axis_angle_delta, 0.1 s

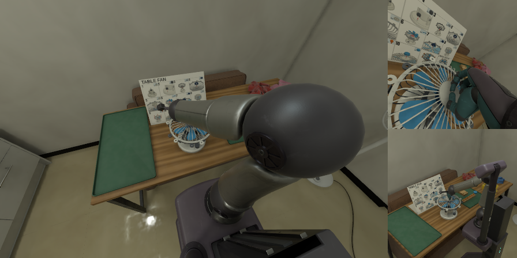R 451 5 198, 5 -11 -99, 80 -58 11, 0, tips 17 37 106, 21 53 108, 6 45 63, -10 43 56, -22 42 51. Base. Camera 13 132 707, 59 -18 -79, -30 -95 0

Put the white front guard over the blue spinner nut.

position: -0.1 0.0 -0.3; gripper: 0.0; thumb: 0.1 0.6 -0.3; index: 0.0 -0.7 -0.5; middle: 0.0 0.0 0.0; ring: 0.0 0.0 0.0; little: 0.0 0.0 0.0
base: 0.0 0.0 0.0
